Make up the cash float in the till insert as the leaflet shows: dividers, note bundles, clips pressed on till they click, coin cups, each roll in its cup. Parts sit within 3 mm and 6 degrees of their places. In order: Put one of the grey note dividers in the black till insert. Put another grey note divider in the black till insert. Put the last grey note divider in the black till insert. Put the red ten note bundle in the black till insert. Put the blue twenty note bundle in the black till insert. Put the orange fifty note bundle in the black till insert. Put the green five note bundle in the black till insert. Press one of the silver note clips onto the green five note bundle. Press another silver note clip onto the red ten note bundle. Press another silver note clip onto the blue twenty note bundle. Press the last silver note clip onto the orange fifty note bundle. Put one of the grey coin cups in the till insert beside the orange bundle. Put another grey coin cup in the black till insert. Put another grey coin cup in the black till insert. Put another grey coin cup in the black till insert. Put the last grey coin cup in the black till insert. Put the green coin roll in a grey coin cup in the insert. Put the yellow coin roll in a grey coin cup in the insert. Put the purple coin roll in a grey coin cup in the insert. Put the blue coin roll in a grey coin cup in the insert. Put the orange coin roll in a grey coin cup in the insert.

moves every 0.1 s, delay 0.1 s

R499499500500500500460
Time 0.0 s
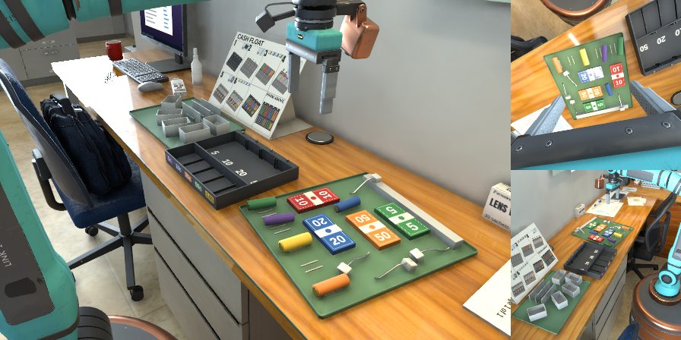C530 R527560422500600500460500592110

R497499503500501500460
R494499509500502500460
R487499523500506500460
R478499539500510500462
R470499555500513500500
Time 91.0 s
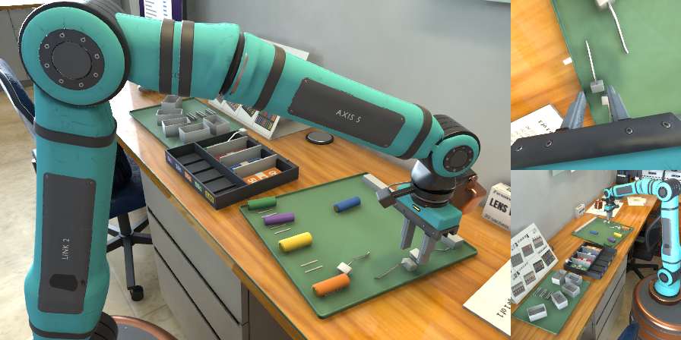C530 R579627393500600501459499591035

hold
R498503501499500500503
R498508502
R498515503
R499517502500501500500
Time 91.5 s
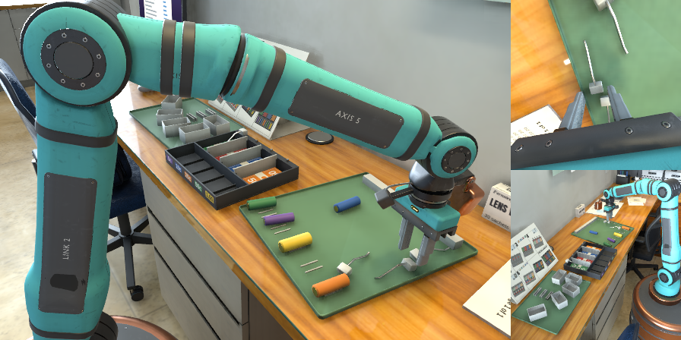C530 R579629394500600500459500591038

R499515501
R499510500
hold
hold
hold
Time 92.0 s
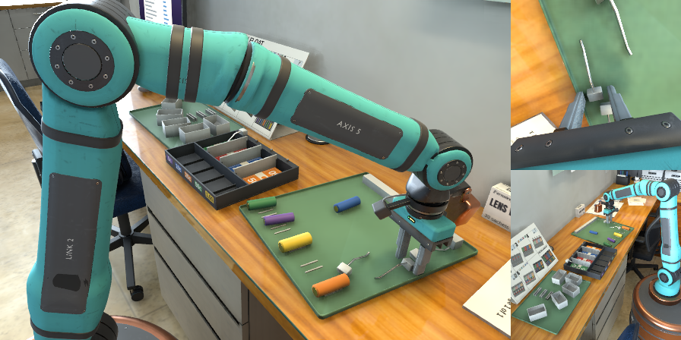C530 R579634394500600500459500591038

R499499500500500500462
hold
hold
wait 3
R499497500
R499491500
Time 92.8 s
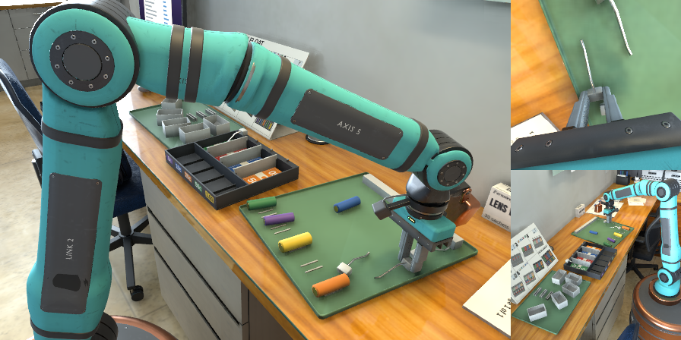C530 R579634394500600500459500591023

R499481501
R497467504
R494458509500499499500
R486458522
R477466536501498499500
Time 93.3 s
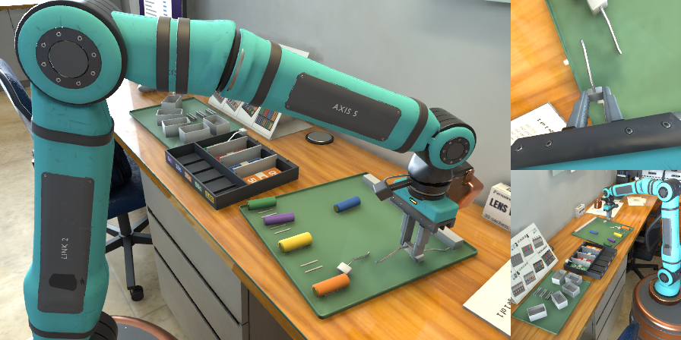C530 R577623396500600500459500591023

R469479551502498499500
R463489559503497499500
R460496564503497499500
R459498565503497499500
R459500566503497499500
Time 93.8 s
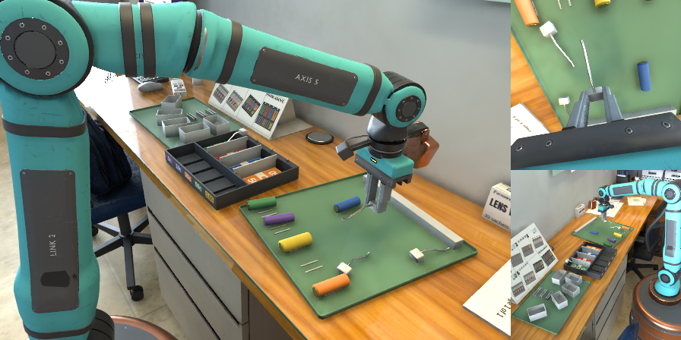C530 R563616419502600502455499590023

R459499566504497499500
R459500566504497499500
R459499565504497499500
R459499566504497499500
R459499566504497499500
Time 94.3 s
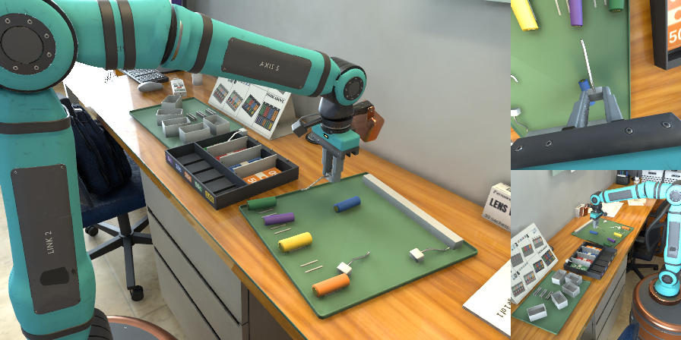C530 R545616449504600507451496587023

R459499566
R459499565503497499500
R459499565503497499500
R459499565504497499500
R460499566504497500500
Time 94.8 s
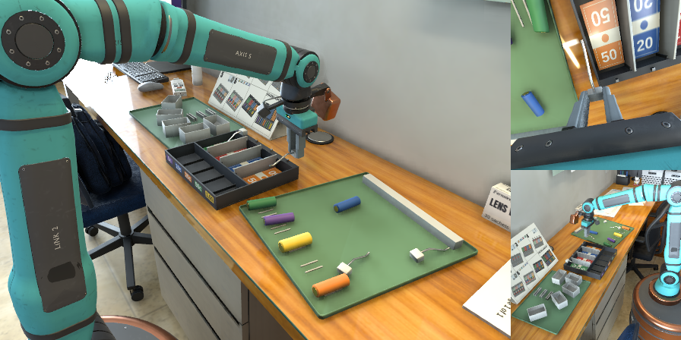C530 R526616478506599510447494585023

R460499566504497500500
R461500564504497500500
R462500561503498499500
R467499552503498499500
R473501542503498500500
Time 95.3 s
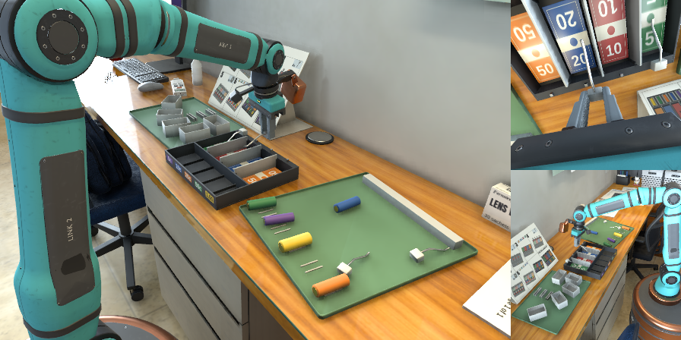C530 R509616507506599515444491582023

R483507527
R491514514
R497517505
R499515501
R500508499
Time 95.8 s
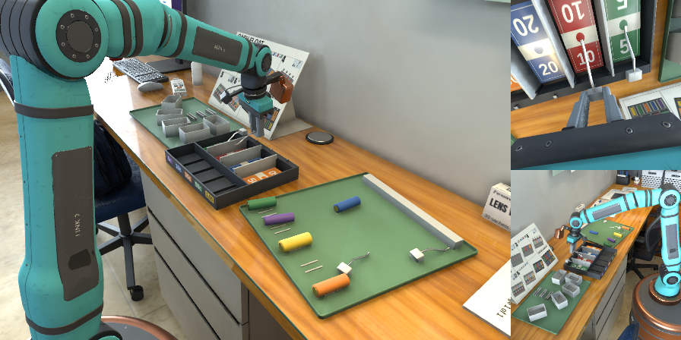C530 R503621516506598517443489581023

hold
hold
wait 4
R500499498
hold
hold
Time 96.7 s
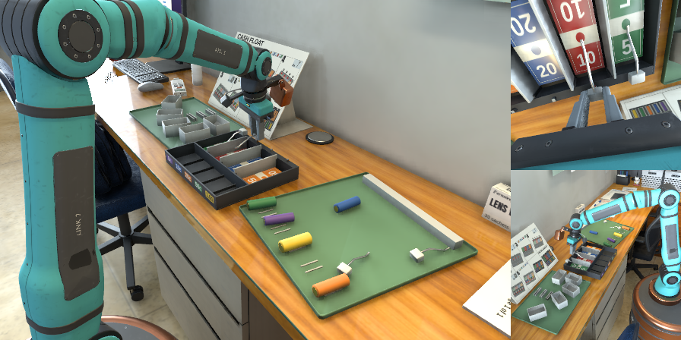C530 R503623516506598517443489581023

R499498498
hold
hold
R500500499500500499500
R500501499
R500502499
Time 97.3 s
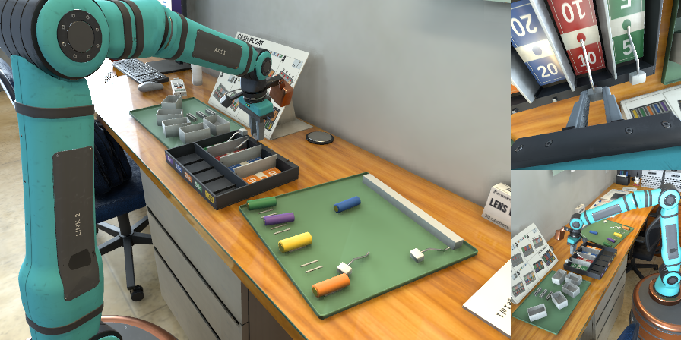C530 R503623516506598517443489581023

R499502499
hold
R498500499
R497499499
R497500500500500499500
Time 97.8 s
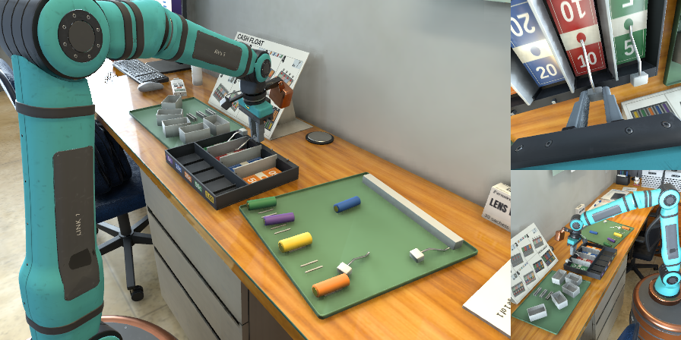C530 R503624516507598517443490581023

R498500500500500496500
R498501499500500493500
R499501499499500489500
R499502499499500487500
R500504499
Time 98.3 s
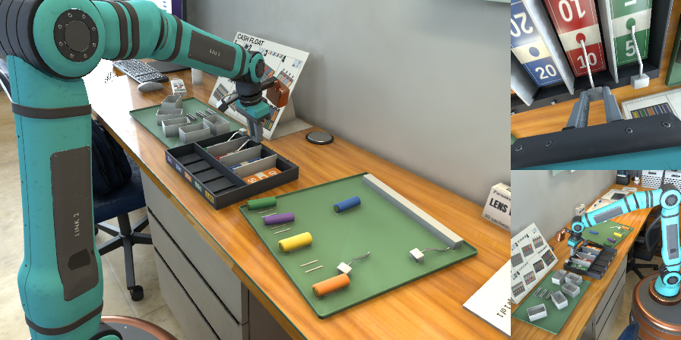C530 R502625516514598517442494581023

R500504499500499495500
R500503499
hold
R500502499500500500500
hold
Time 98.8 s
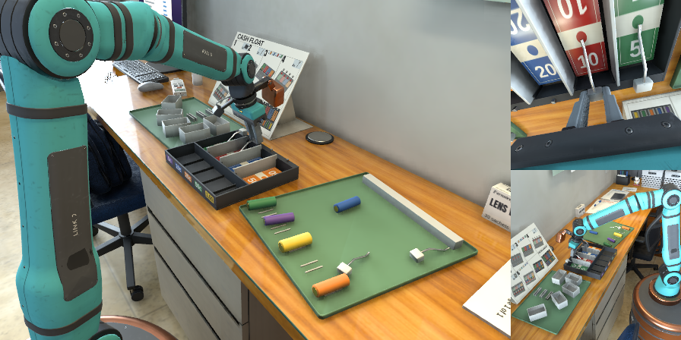C530 R502626516523596516442500581023

hold
R500500499
R500498499
R500497499500500499500
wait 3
R500497499500500500514
R500497499500500500509
hold
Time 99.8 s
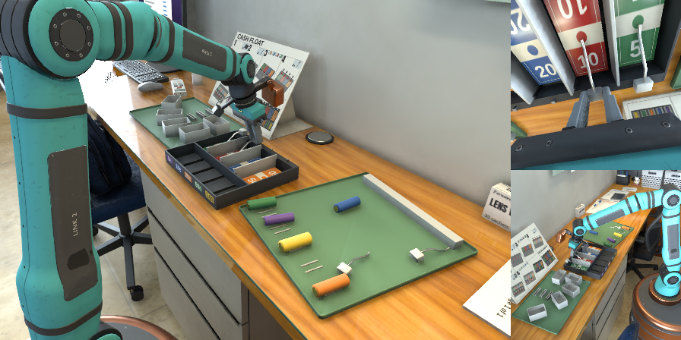C530 R502626516523596516442501581031

hold
R499494498
R499487498
R502480492500505500500
R506479481500512501500
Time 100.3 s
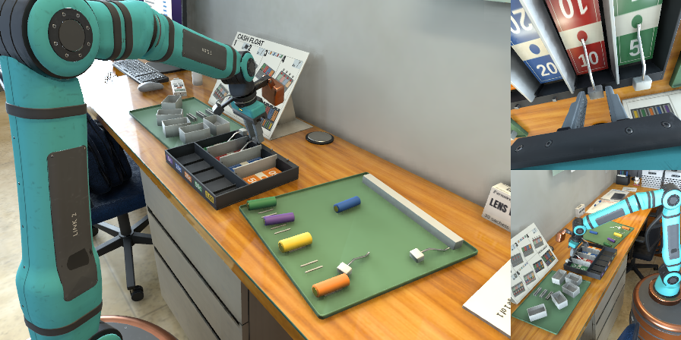C530 R502624516523596516442501581032

R513483462500524502500
R518490444499536503500
R522496430499545504506
R524498424499550504500
R525499421499552504500
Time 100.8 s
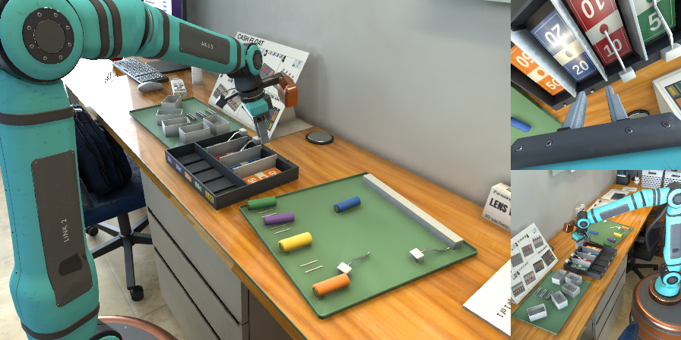C530 R508618499524597506478499598033

R525499421499552505500
R525500421500552505500
R524499421501552504500
R523499422502552503500
R524499422502552503500
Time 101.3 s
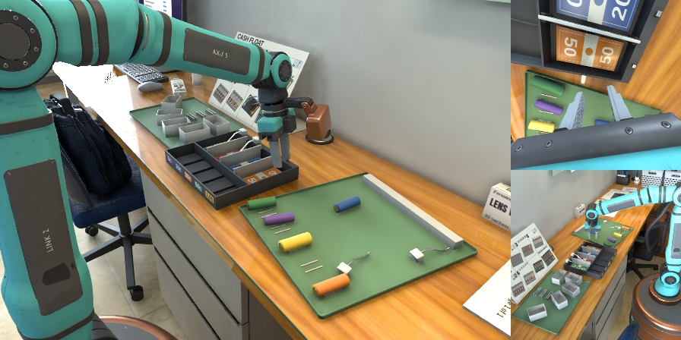C530 R520618464514599491555500583038

R524499423503552503500
R525500424503552502500
R524499424504552501500
R525499424504552500500
R525499425504552500500
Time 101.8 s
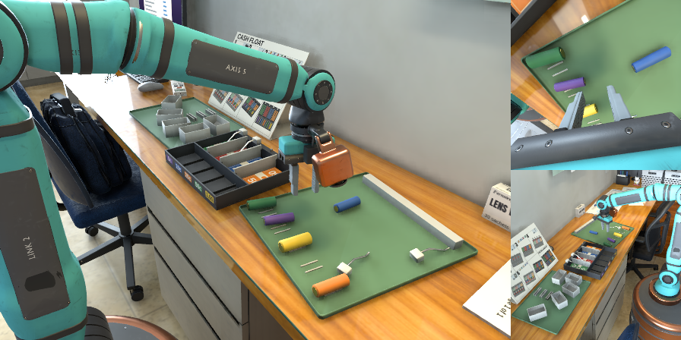C530 R531618430502600491598500518038

R526501426503552499500
R525507430503549499500
R522516436503544498500
R517521449502535498500
R512521465501524498500
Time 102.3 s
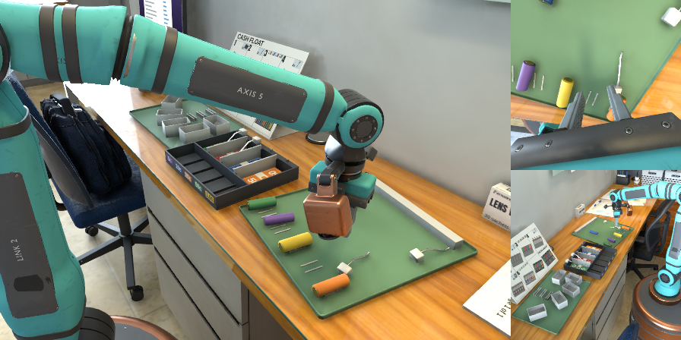C530 R543620399498600499583501444038

R507514481500513499500
R502508492499506499500
hold
R499499500
hold
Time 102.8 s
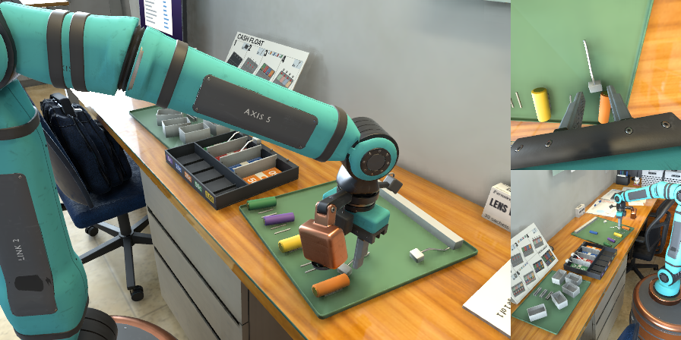C530 R546627389500600500568500426038

hold
hold
hold
R499500501
hold
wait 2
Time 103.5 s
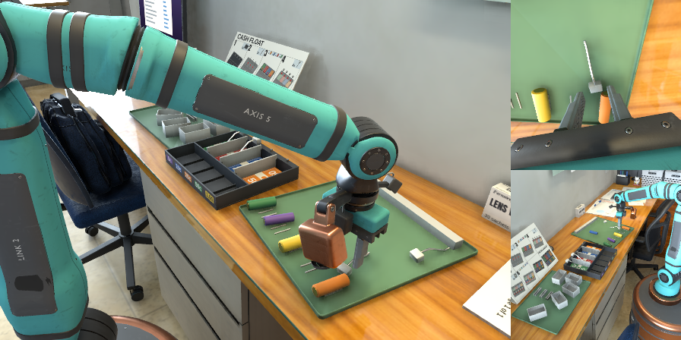C530 R546627390500600500568500426038

R499503500
R499508501501500500500
R499514501
R499516500
R499514500
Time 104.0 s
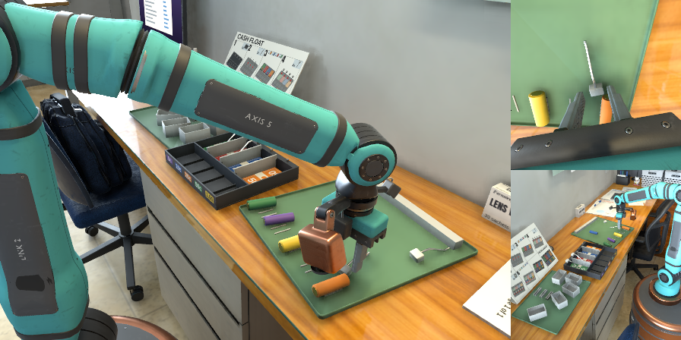C530 R546630390500600500568501426038

R499510500
R499505500
hold
hold
hold
R499498500500500500462
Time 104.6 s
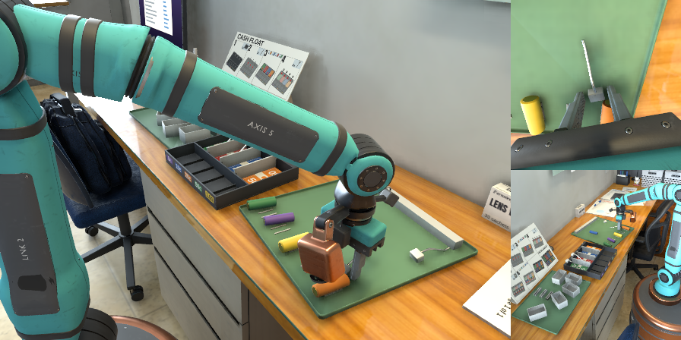C530 R546634390500600500568501426038

hold
hold
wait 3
R500495500
R500487500
R499475502500499500500
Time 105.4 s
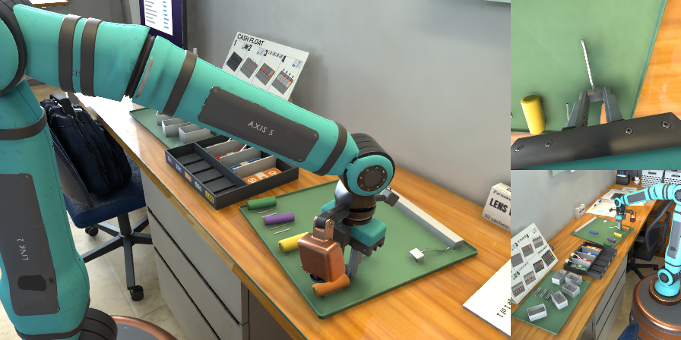C530 R546634390500600500568501426023

R497462505500497500500
R494458515499489500500
R491461529498477500500
R487473544498465500500
R483485555498456500500
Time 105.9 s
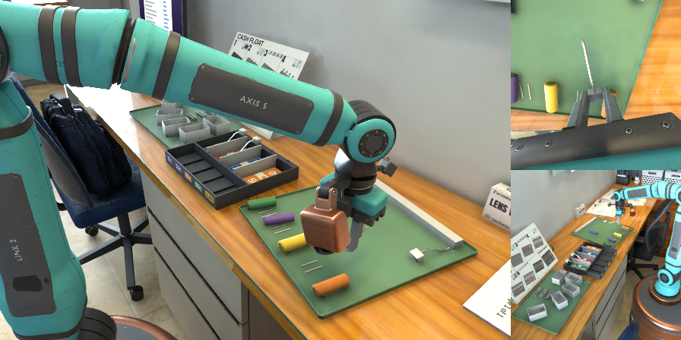C530 R545619394500600499576500435023

R481494561498452499500
R481498564498450499500
R481499565498449498500
R481499565498449498500
R481499565499449498500
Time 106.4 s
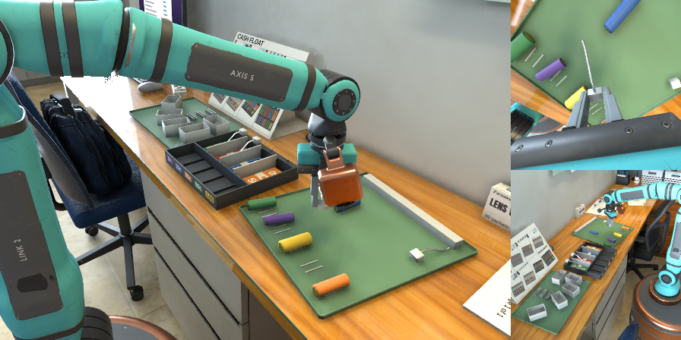C530 R537616421503600495600497503023

R481499565500450498500
R482500566500449498500
R481500566500449497500
R481499566501449497500
R481499566502449497500
